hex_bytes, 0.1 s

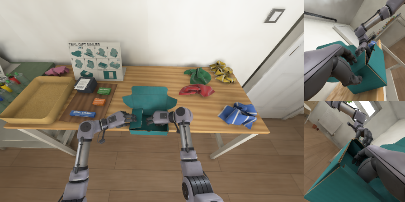R 5 686 351, -41 89 18, -91 -42 -2, 40, tips 16 22 119, 23 76 125, 5 77 126, -11 40 66, -27 37 60. L -123 632 338, 60 71 37, -71 68 -16, 44, tips 15 -17 124, 23 -75 125, 5 -77 125, -11 -41 66, -27 -37 59. Base. Head 0 52. Camera 1529, 0 79 62, 100 0 0

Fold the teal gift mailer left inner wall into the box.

8008008008008008006DE8008008008008008008008008008008008008008008008038008226FD87F8AD884800800800800800800800800800800800800800800800800800800800800
